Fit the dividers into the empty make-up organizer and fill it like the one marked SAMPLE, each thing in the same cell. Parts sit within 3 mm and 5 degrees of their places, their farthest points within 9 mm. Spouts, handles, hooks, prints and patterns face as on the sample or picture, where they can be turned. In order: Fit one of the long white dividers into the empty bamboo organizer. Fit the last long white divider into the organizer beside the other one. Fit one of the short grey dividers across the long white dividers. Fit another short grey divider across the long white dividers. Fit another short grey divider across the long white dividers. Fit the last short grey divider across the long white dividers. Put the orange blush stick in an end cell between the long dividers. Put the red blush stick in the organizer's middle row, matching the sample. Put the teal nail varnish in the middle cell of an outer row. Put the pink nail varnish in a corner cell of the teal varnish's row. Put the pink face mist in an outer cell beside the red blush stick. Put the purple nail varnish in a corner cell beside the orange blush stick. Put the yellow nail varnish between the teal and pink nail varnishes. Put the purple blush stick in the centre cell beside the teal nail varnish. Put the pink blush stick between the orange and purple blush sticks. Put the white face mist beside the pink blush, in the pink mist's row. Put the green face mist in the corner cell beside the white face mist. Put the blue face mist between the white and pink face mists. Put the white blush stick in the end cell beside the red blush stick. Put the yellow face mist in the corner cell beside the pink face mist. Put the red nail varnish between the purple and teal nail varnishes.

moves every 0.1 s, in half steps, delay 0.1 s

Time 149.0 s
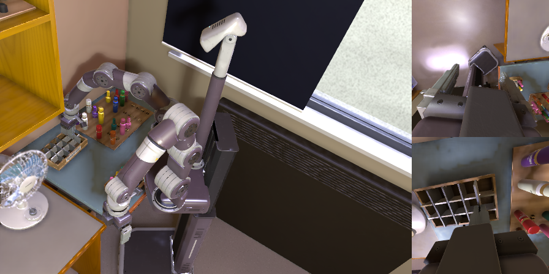C543 R399835560493600503542500591003e446723549 L484772399499600500432500573094e523669435

hold
hold
R503496501
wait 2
R501494502
R502494503
R502496503
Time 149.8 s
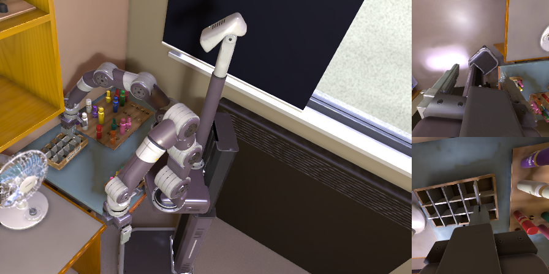C543 R398835561493600503541500591003e446723550 L484772399499600500432500573094e523669435

hold
hold
hold
R503494501500498500500
R502494503500496500500
hold
